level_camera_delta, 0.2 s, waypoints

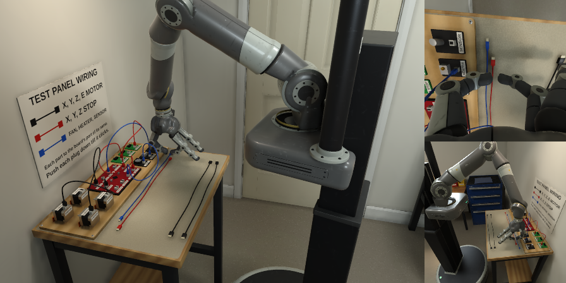R -180 653 1184, 4 100 8, 97 -2 -25, 9, tips 0 -17 158, 30 125 157, 0 15 160, -30 125 157. Base. Camera 694, 0 45 89, 100 1 0

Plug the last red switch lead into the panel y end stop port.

R500517513500501500501t500500500i500500500m500500500r500500500 B500500500
